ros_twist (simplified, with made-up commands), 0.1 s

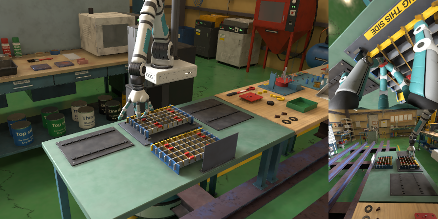R 324 -328 55, 7 1 -100, 100 -1 7, 9, tips 0 -12 147, 99 -32 140, 8 11 147, -6 11 146, -99 -32 140. Base. Camera 1468 -1028 703, -73 55 -41, 59 81 3

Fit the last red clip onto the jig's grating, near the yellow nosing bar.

twist: {linear: {x: 0.000, y: 0.000, z: 0.000}, angular: {x: 0.00, y: 0.00, z: 0.00}}
gripper: {position: 0.006}
thumb: {thumb_x: 0.000, thumb_y: -0.020, thumb_z: 0.020}
index: {index_x: -0.012, index_y: 0.014, index_z: 0.004}
middle: {middle_x: 0.010, middle_y: 0.010, middle_z: 0.020}
ring: {ring_x: 0.000, ring_y: 0.010, ring_z: 0.010}
little: {little_x: 0.023, little_y: 0.003, little_z: 0.011}
cmd_vel: {linear: {x: 0.000, y: 0.000}, angular: {z: 0.00}}
